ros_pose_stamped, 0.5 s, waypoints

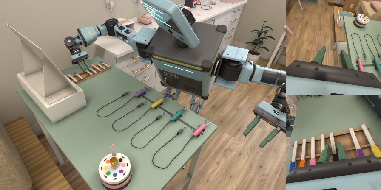R 272 -592 25, 19 71 -68, 97 -26 -1, 24. L 475 401 172, 69 -32 -65, -43 -90 0, 47. Base. Camera 1007 271 685, -67 -39 -63, -50 86 0
right_pose: {position: {x: 0.2719, y: -0.5918, z: 0.0245}, orientation: {x: -0.728, y: -0.557, z: -0.315, w: 0.245}}
right_gripper: {position: 0.0240}
left_pose: {position: {x: 0.4751, y: 0.4010, z: 0.1717}, orientation: {x: 0.886, y: -0.201, z: 0.407, w: 0.090}}
left_gripper: {position: 0.0475}
base: {forward: 0.0000, left: 0.0000, turn_left: 0.000}

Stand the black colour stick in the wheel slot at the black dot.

right_pose: {position: {x: 0.2718, y: -0.5919, z: 0.0363}, orientation: {x: -0.726, y: -0.560, z: -0.314, w: 0.246}}
right_gripper: {position: 0.0000}
left_gripper: {position: 0.0465}
base: {forward: 0.0000, left: 0.0001, turn_left: 0.000}
